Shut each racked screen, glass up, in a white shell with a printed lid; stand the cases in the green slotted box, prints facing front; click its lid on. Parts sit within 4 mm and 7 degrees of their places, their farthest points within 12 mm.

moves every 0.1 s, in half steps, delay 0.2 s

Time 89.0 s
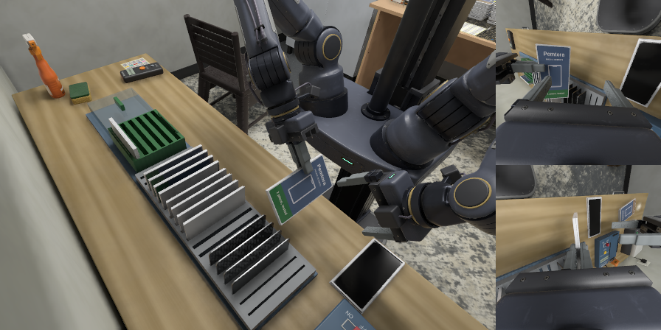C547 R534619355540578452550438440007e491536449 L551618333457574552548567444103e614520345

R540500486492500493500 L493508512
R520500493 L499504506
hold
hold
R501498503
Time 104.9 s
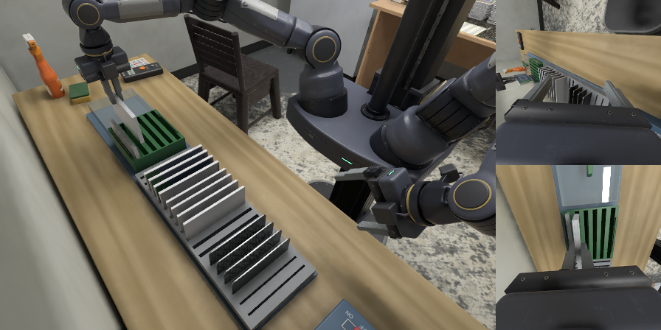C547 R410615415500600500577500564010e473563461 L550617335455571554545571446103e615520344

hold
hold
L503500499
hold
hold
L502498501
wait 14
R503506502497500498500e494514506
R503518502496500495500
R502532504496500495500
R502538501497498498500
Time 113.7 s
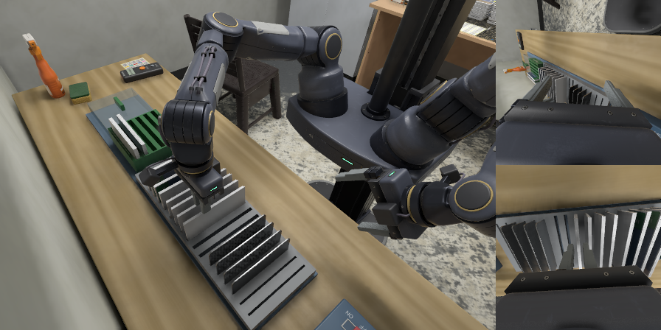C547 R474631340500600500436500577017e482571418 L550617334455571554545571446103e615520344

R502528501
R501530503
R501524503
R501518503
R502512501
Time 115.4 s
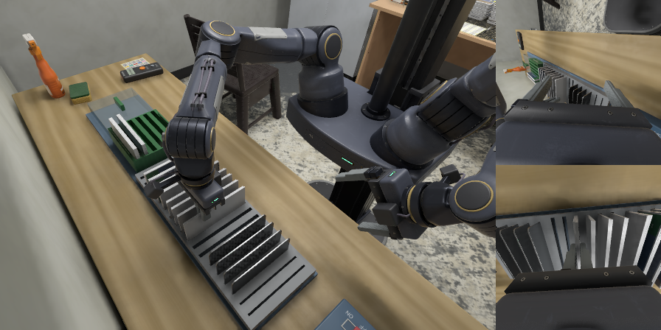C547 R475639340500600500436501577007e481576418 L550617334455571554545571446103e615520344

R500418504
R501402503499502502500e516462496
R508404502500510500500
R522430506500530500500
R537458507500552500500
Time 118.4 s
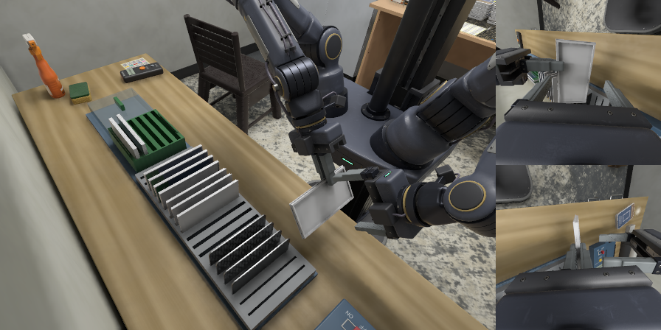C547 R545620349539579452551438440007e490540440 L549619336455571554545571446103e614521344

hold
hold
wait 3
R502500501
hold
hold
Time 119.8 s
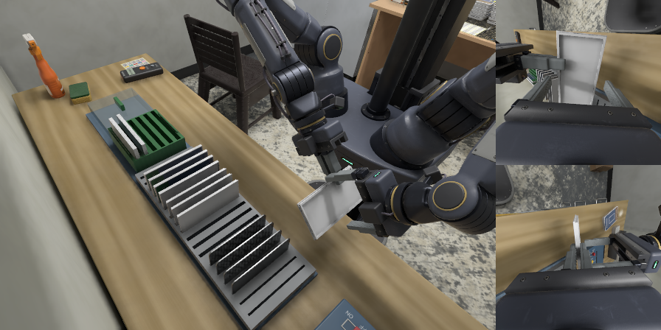C547 R548620349545571446545429446007e487544442 L546622339455571554545570445103e612522342

L496504507500500500476
hold
hold
hold
hold
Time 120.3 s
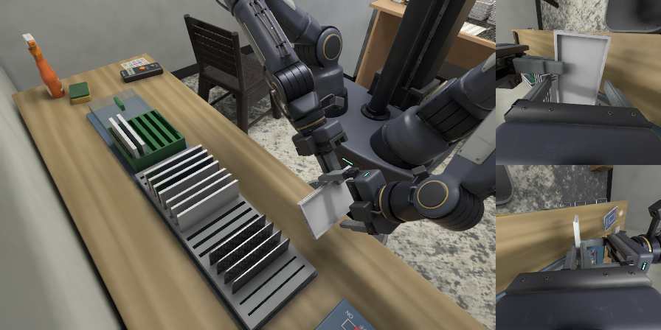C547 R548620349545571446545429446007e487544442 L544625341455571554546570445103e610523341

hold
hold
L502500501500500500493
R499500502500500500513 L502500501500500500504
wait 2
R501498503
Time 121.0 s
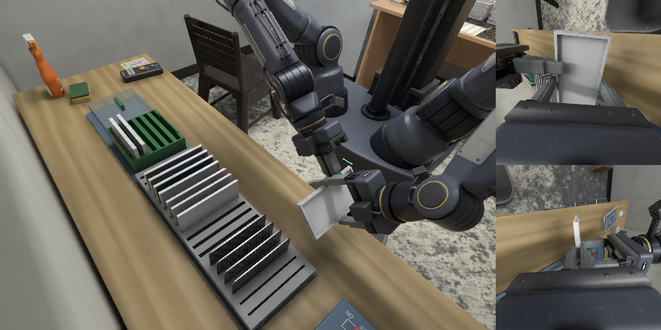C547 R548620349545571446545429446007e486544442 L544625341455571554546570445085e609523341

hold
L501498503
R501498503 L502500501
R495490509 L507506495498500499500
R486482513502500501493 L514518487495500497500e488502498
R470480504508500507500e496500516 L524532474485500489500
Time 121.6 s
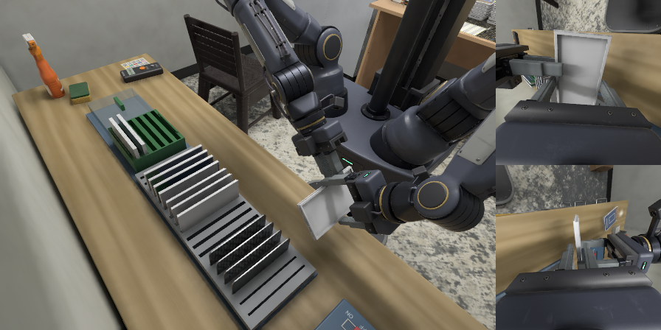C547 R548620349545571446545429446020e486544442 L545625341455571554546570445085e609523341

R455486490517500514500e503498495 L531544465477500480500
R450502471523500520500e513498461 L537548459472500477500
R450516455527500525500e521500431 L539548460470500476500
R451524445529500526500e527506416 L539548460470500476500
R453524446529500526500e532514412 L539546460468500475500
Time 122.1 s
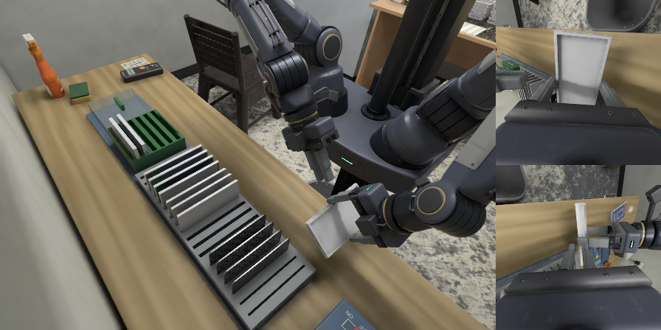C547 R539617347539579454551439439013e487543442 L551634334464583543553556436085e606523341

R450524446529500526500 L540546458468500475500
R450522446529502526500 L540544458468500475500
R448522445529502526500 L539544460471500474500
R450524446529500526500 L538542462471500474500
R454530451527500522500 L531534469477500480500
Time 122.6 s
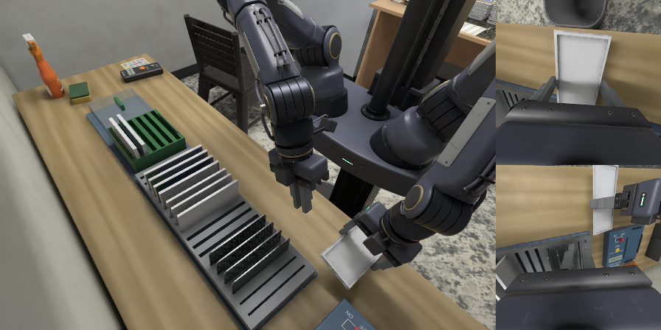C547 R526624333519595477561470427013e495547419 L561647323484597518562524425085e598523343

R458536456525500521500 L522524478480500486500
R472536473514500515500 L513510489
R488530489507500508500 L505502499
R496516500
L500498504501500498500
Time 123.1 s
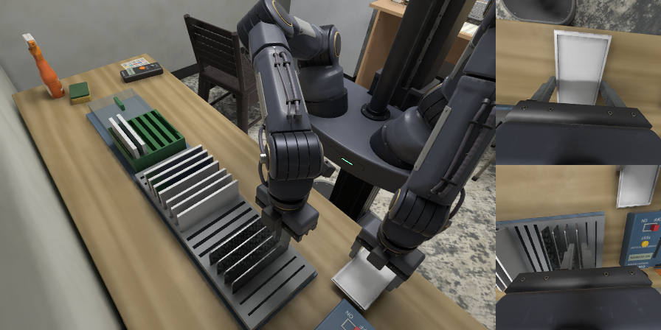C547 R516632321501600499564499423013e508559398 L568655315499600500564500423085e586526345

hold
L499498502
hold
hold
hold
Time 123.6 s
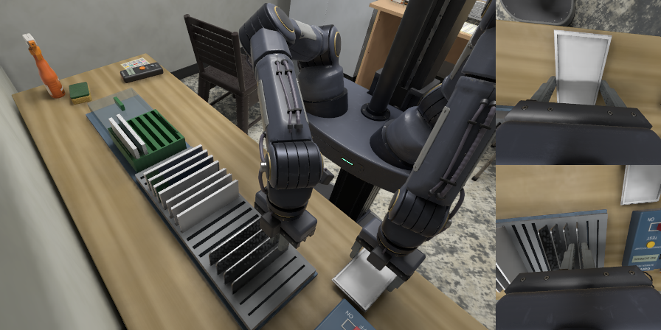C547 R515634320500600500564500423013e508560397 L568655315500600500564500423085e586526345

R501496503 L498498503
hold
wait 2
R501510503 L501508503
R500520504 L501518503
R500528504 L501520503
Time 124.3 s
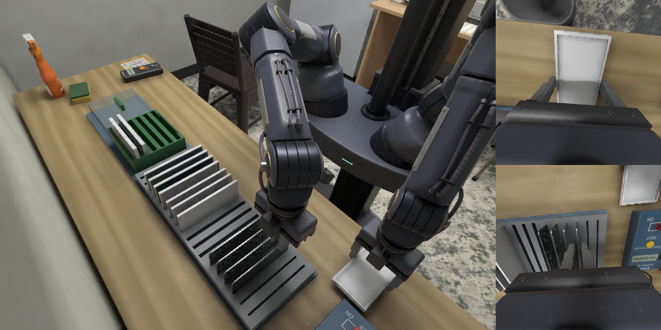C547 R515634320500600500564500423013e508560397 L568655315500600500564500423085e586526345

R501524503e491518495 L501514503
R501520503 L501508503
R499516502 L501504503
R499512502
R501508503500500500487 L501500503500500500510
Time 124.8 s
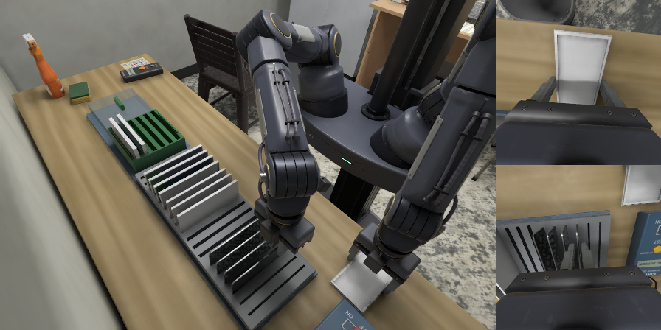C547 R515640320500600500564500423013e507563397 L568659316500600500564500423085e584529343

L502500501498500499507
hold
hold
R499498502
hold
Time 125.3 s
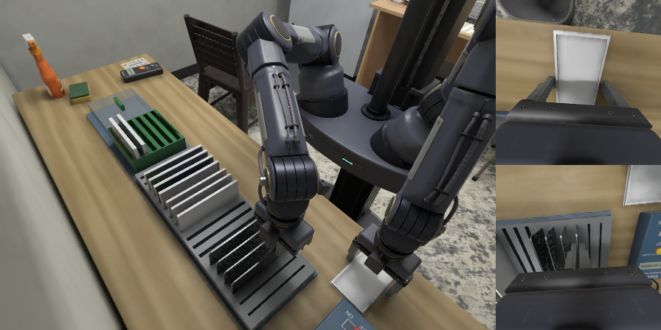C547 R515642320500600500564500423003e506564396 L568659315500600500564500423094e583529343

hold
hold
R501496503 L498498503
R501486503 L500490504
R501470503 L500476504499500502497
R501442503 L496454507504500505497
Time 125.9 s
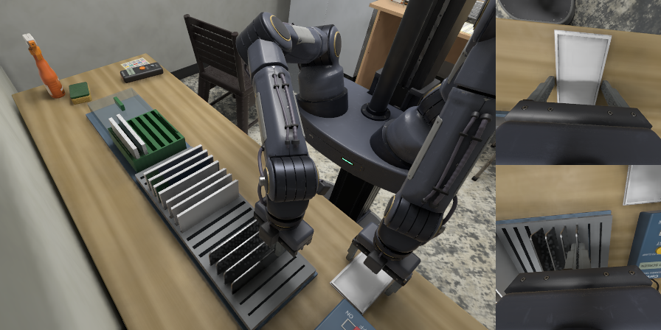C547 R515642320500600500564500423003e507564396 L568659315500600500564500423092e583529343

R502420504 L490440513511500509497
R508406509495500497500 L483434522519500515500
R520410518490500494500 L477438528523500520500
R537444532483500486500e466454559 L474442529527500522500
R553478544475500479500e449460577 L473444531527500522500
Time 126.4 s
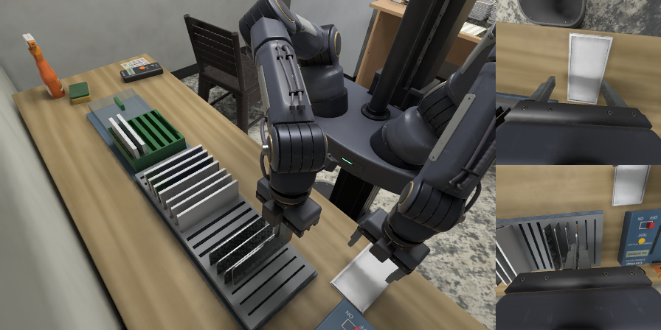C547 R516624321502600498564497423003e508557399 L565647319492599509563512424089e594522346

R560498552473500475500e445466584 L473444531527500522500
R564500557471500474500e452470585 L473442531528500523500
R563502554471500474500e457478579 L476442530528500523500
R565504555469500473500e461484577 L474440529528500523500
R565502555469500473500e466490572 L475440532527500522500
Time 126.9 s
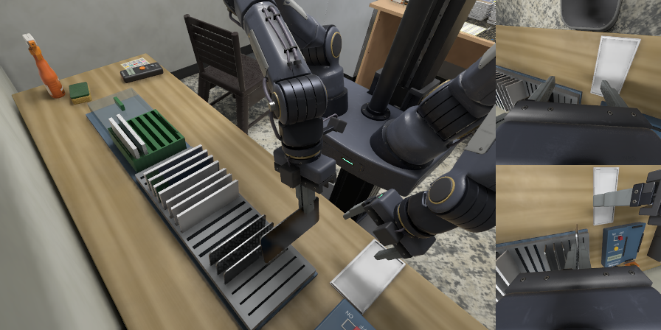C547 R530620333520595476561469427003e498546418 L558632326473591532558542430089e608520346

R563502554470500476500e471494567 L472444533527500522500
R560500552472500477500 L469462538523500520500
R559500550472500477500 L467480541521500516500
R544498539479498481500 L474500534513500510500
R529498526486498488500 L485510522
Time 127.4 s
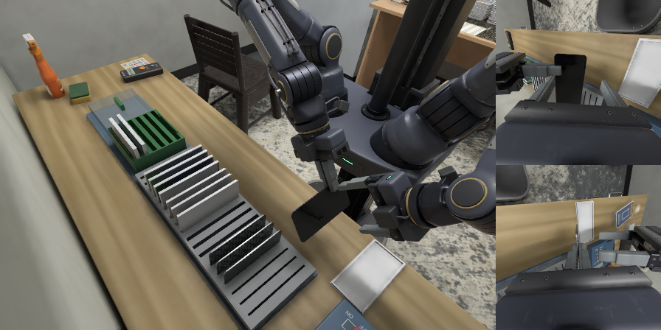C547 R546621346539579452550438439003e490542436 L551619334457574551547567443089e613520346

R515498513492500493500 L494508510
hold
L501500503
hold
hold
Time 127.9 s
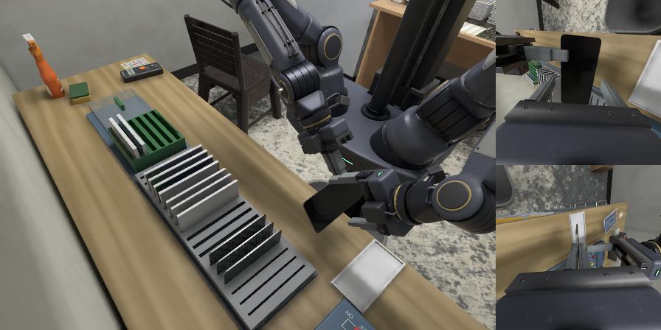C547 R552621351545571445545429446003e488542441 L548621338455571554545570445089e611521344

hold
L499504511
L495512518499502502500
L491516520
L491516516
L493510512
L496504507500498500478
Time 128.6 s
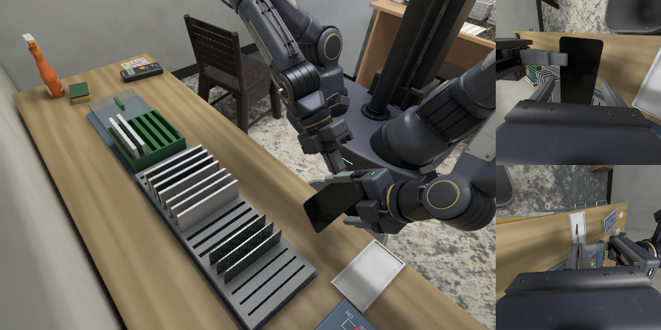C547 R552621351545571446545429446003e488542441 L546623341455571555544571445089e609521343

hold
L502498501500500500500
hold
hold
L501500503
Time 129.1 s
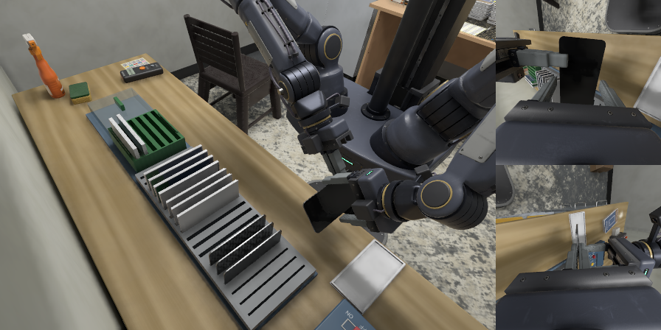C547 R552621351545571445545429446003e488542441 L545624341455571554545571445075e608522343

hold
L501500503500500500494
hold
hold
R502498501500500500513
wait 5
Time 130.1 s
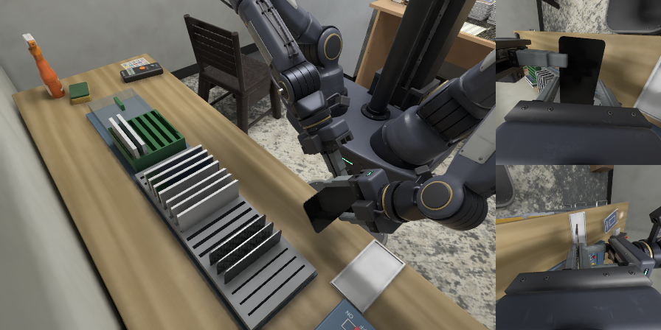C547 R552621351545571446545429445011e488542441 L545625341455571555545571445072e608522342

R497496505 L504502498
R493488512 L510512490497500498500
R475480523502500501500 L519526479491500492500
R453474533504500505500 L527538469481500485500
R429482540511500509500 L531544462473500478500
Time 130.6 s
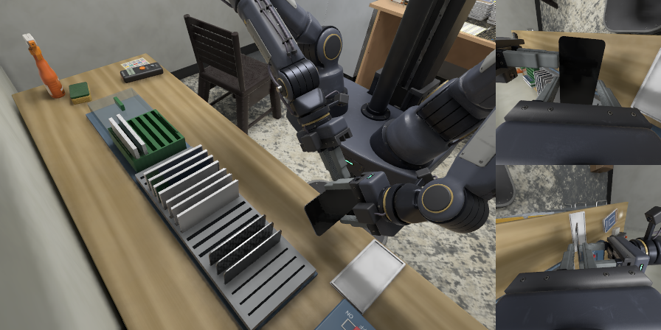C547 R550619352545571446545430445016e488542443 L547626340456572553545569444072e608522342

R410496541515500513500e482514556 L534546460470500476500
R399508537519500515500 L535548458470498476500
R392514535521500516500 L536548456468498475500e464500511
R395514535521498516500 L535544458468500475500
R396512537520500518500 L535542458468500475500
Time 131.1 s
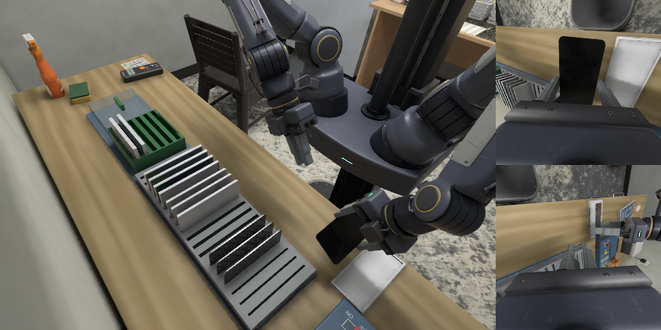C547 R529618361537581455552441437016e484544457 L555639329471590534557544431072e604522342

R396510537520500518500 L536544456471500474500
R394512536521500519500 L536544456471500474500
R392512535522500517500e496506502 L531538462473500478500
R394512536521500519500e494508499 L526528471478500483500
R396510537520500518500 L517516482485500489500
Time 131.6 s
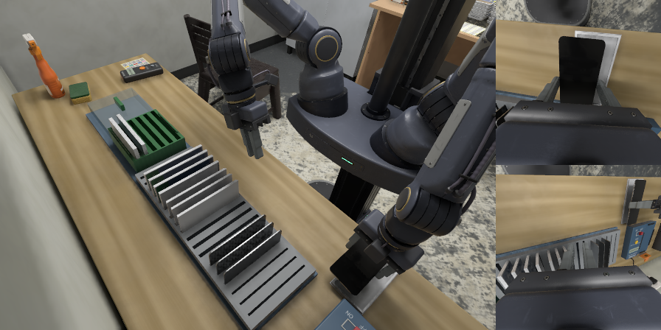C547 R501621371524593471560462429016e484544463 L564651318493599509563511423072e592524345

R394510536520500518500
R394510536521502516500 L503502499
R397510536521500516500
R402514534520500518500e488518481
R411522532518500517500
